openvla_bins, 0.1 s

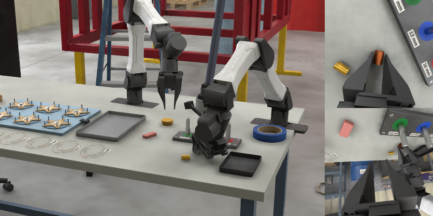R 24 -7 1821, 1 92 -39, 100 0 2, 29. L 112 128 1715, -21 74 64, 87 -15 47, 25. Camera 667, 0 -95 -31

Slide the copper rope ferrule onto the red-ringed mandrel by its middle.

128 128 128 128 128 128 99 128 128 128 128 128 128 55
